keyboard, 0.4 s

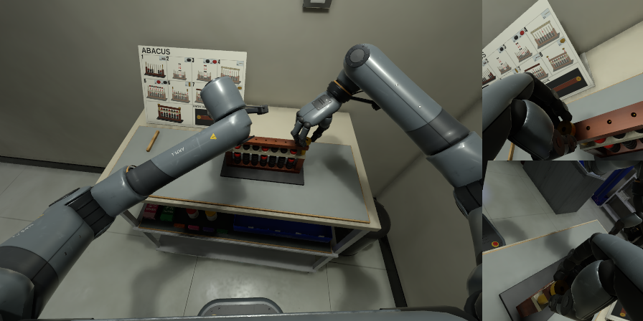R 197 453 432, 1 100 0, -94 1 -33, 18, tips 17 29 123, 25 63 125, 6 64 125, -13 40 64. L -39 452 465, 0 100 0, 17 1 -99, 17, tips 16 -28 123, 25 -62 125, 6 -62 124, -13 -40 63. Camera 634, 0 79 62, 100 0 0

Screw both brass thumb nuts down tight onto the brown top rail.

R> a2 e35 x16 thumb 0 4 -2 index 0 -2 -1 middle 0 -2 -1 ring 0 0 -4 L> a1 s1 e36 x15 ring 0 -1 -3
